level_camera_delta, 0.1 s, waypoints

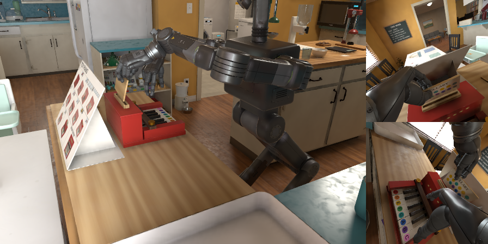R -112 394 1186, 0 100 -1, -39 -1 -92, 96, tips 15 -11 123, 24 103 125, 6 104 125, -10 40 66, -22 39 60. L -219 312 1060, -39 90 21, 85 26 45, 1, tips 15 -39 124, 24 -55 125, 7 -55 125, -10 -43 56, -22 -41 51. Base. Camera 1416, 0 42 91, 100 -1 0

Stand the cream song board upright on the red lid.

R500500502499501501500t500500500i499502499m500501500r500500500l500500500 L500510500499501499499t502485495i498507497m499508496r500500500l501501501 B500500500
